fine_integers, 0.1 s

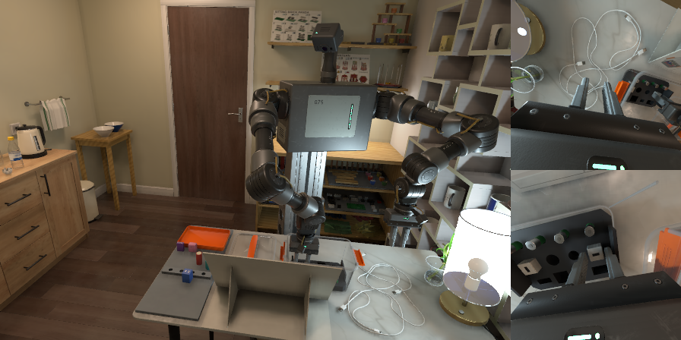R 304 -134 55, -1 -3 -100, -27 -96 3, 32. L 448 158 233, 8 -5 -100, -23 -97 3, 26. Base. Camera 1248 -516 838, -92 18 -36, 18 98 3
30415,-13403,5512,30795,-4304,-71,3206,44841,15803,23267,30791,-3534,1332,2616,0,0,0

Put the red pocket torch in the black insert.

30424,-13413,10101,30901,-4311,-27,3206,44832,15804,23282,30790,-3532,1335,2616,1,-8,-1
